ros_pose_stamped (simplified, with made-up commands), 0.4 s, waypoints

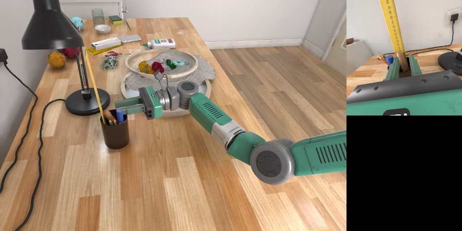R 567 -430 121, 99 16 -2, 16 -99 2, 27. Camera 526 176 585, -16 -75 -64, -98 18 4
pose: {position: {x: 0.5671, y: -0.4301, z: 0.1209}, orientation: {x: -0.712, y: -0.063, z: -0.698, w: 0.048}}
gripper: {position: 0.0266}

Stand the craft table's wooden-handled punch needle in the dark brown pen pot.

pose: {position: {x: 0.5269, y: -0.4370, z: 0.1376}, orientation: {x: -0.712, y: -0.063, z: -0.698, w: 0.048}}
